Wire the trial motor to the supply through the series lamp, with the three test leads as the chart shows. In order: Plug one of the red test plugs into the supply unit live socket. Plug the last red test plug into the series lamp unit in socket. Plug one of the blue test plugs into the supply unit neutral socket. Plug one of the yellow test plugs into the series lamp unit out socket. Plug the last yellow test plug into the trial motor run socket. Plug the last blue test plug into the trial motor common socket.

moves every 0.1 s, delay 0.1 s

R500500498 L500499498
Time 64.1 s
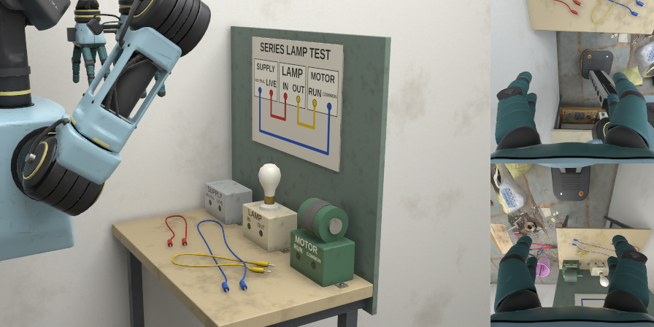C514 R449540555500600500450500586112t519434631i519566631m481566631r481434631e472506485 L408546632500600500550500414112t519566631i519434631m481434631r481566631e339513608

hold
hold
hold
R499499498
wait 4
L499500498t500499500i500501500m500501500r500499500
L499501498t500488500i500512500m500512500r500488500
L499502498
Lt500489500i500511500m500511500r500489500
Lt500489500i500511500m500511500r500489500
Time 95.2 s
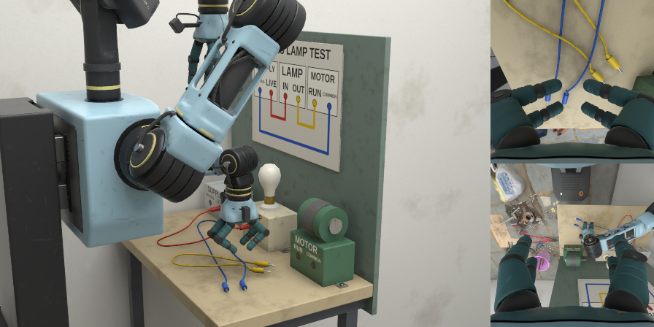C514 R484540570500600500450500586112t519434631i519566631m481566631r481434631e507506501 L496645598499600501594501534024t519520609i519480609m481480609r481520609e435601642

L502516477499515499500
L501511487499508499500
hold
hold
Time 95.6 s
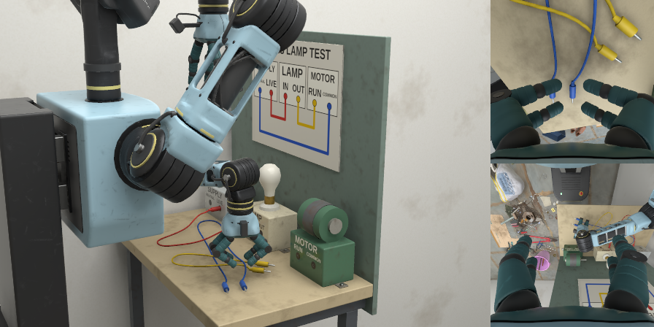C514 R484540570500600500450500586112t519434631i519566631m481566631r481434631e507506501 L497649592500600500598500521024t519520609i519480609m481480609r481520609e437602640

hold
L499500500
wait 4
L499500500
hold
hold
hold
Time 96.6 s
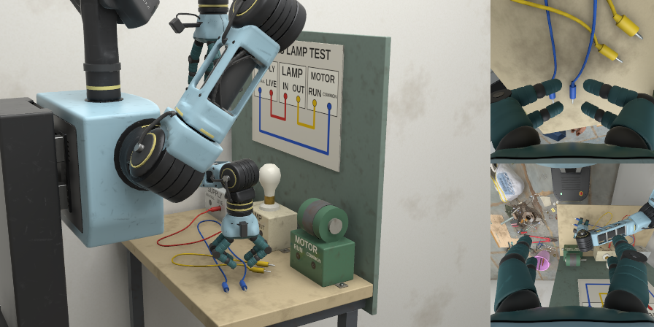C514 R484540570500600500450500586112t519434631i519566631m481566631r481434631e508506501 L497649592500600500598500521024t519520609i519480609m481480609r481520609e437602640

L502508501503502501500
L505517501506503501500
L505524501507503501500
L503525500507503501500
L501523500
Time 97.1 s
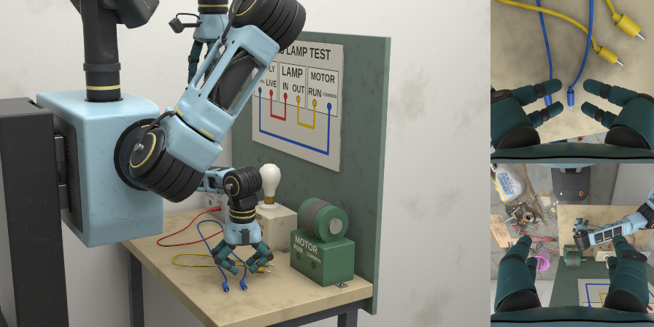C514 R484540570500600500450500586112t519434631i519566631m481566631r481434631e508506501 L498654593499600505598500518024t519520609i519480609m481480609r481520609e439603638

L500518499
L499511499
hold
L499503500
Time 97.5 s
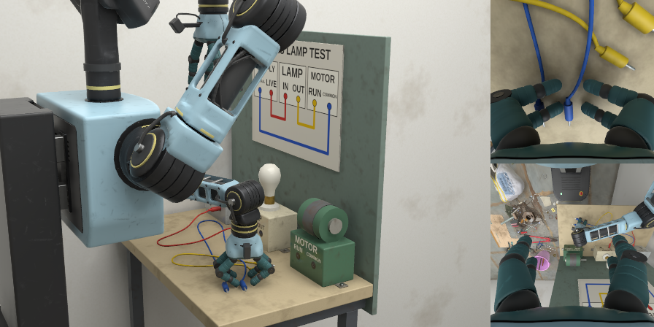C514 R484540570500600500450500586112t519434631i519566631m481566631r481434631e508506501 L498661593499600509599500517024t519520609i519480609m481481608r481520608e440604636

Lt500495500i500505500m500504501r500496501
hold
Lt500495500i500505500r500496501
Lt500495500i500505500m500504501r500496501
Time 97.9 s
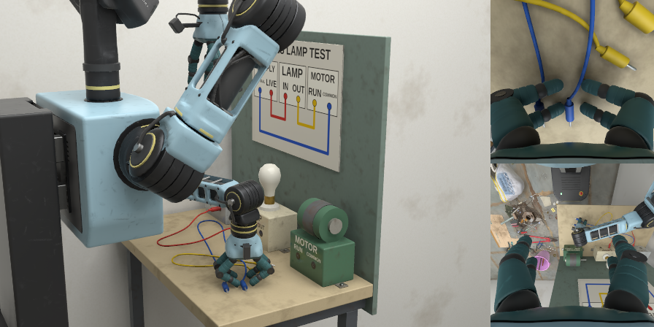C514 R484540570500600500450500586112t519434631i519566631m481566631r481434631e508506501 L498661593499600508599500517017t519516609i519484609m481484608r481517608e440604636

Lt500495500i500505500m500504501r500496501
Lt500495500i500505500
Lt500495500i500505500m500499501
Lt500495500i500505500r500502501
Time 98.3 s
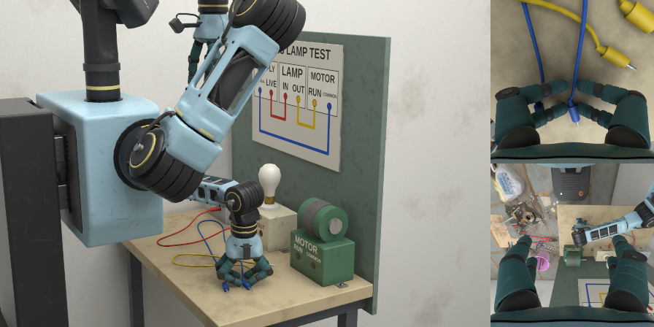C514 R484540570500600500450500586112t519434631i519566631m481566631r481434631e508506501 L498661593499600508599500517006t519511609i519489609m481487608r481514608e439604636

Lt500495500i500505500m500498501
Lt500495500i500505500
Lt500499499i500501499m500499501r500501501
Lt500494495i500509493m500507497r500492497
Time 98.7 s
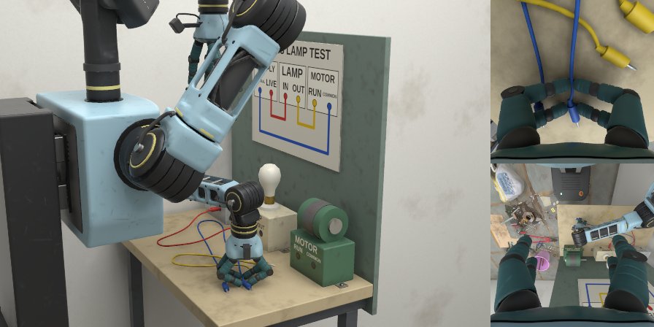C514 R484540570500600500450500586112t519434631i519566631m481566631r481434631e508506501 L498661593499600508599500517000t519508611i519491610m481486607r481514607e440604636

Lt500489490i500516486m500514491r500485491
Lt500486487i500520481m500518486r500481486
hold
L499497499r500484487
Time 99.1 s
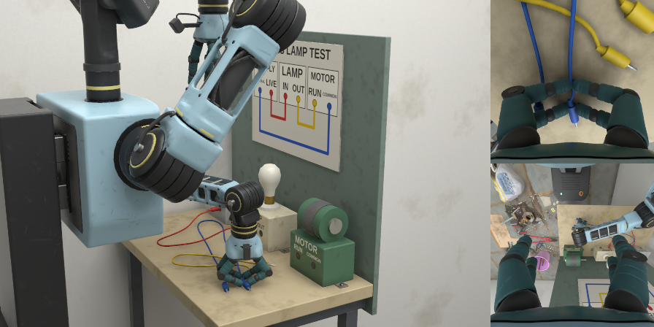C514 R484540570500600500450500586112t519434631i519566631m481566631r481434631e508506501 L498661593499600509599500517000t519507609i519493608m481489606r481511606e440604636

L499493499i500518483
L499486499
L499480500
L499478500
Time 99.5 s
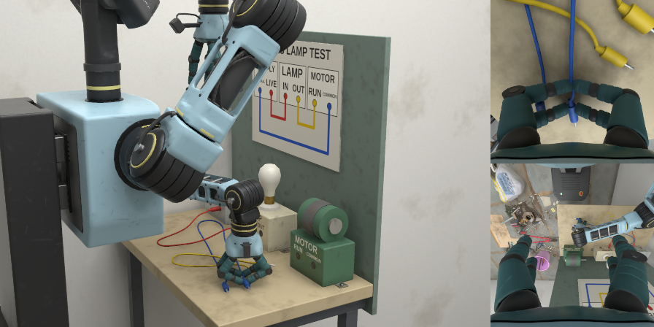C514 R484540570500600500450500586112t519434631i519566631m481566631r481434631e508506501 L498658593499600509599500517000t519507608i519493608m481489606r481510607e440603637

L500479499
L500486499
Lt500488489
hold
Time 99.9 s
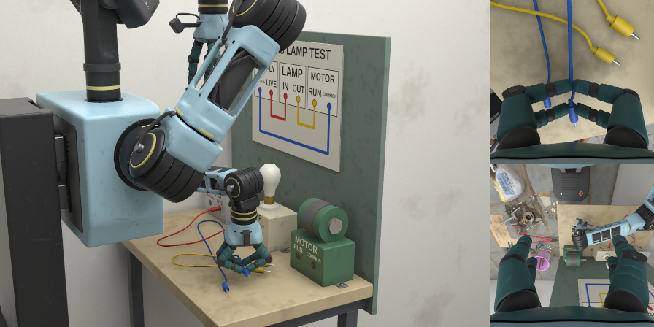C514 R484540570500600500450500586112t519434631i519566631m481566631r481434631e508506501 L498652593499600509599500517000t519507608i519493608m481489606r481510607e441602637

hold
L506490502
L513482506500499500500
L520478515500493500500
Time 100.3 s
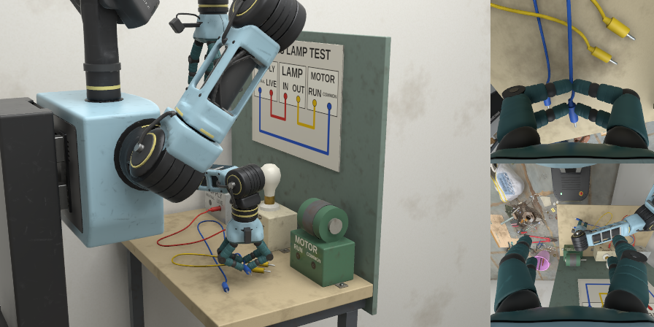C514 R484540570500600500450500586112t519434631i519566631m481566631r481434631e508506501 L500649594499600509599500517000t519507608i519493608m481489606r481510607e442601637

L520480524500486500500e509486505
L507486536500479500500e495484515
L490493544500474499500e478488522
L476497548500469499500
